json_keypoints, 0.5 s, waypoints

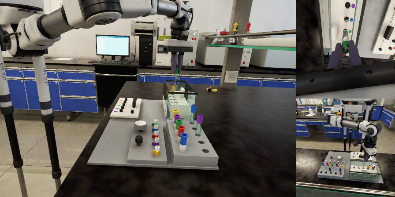R 724 266 195, 0 0 -100, -82 -58 0, 14. Base. Camera 845 -494 302, -29 91 -30, 95 31 4
{"arm": {"points": [724.4, 265.5, 315.2, 738.1, 275.6, 195.2, 710.1, 255.7, 195.3]}, "base": [0.0, 0.0, 0.000]}

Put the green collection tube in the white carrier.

{"arm": {"points": [722.8, 269.3, 285.6, 735.1, 278.8, 165.5, 709.4, 260.6, 165.6]}, "base": [-0.2, -0.1, 0.000]}
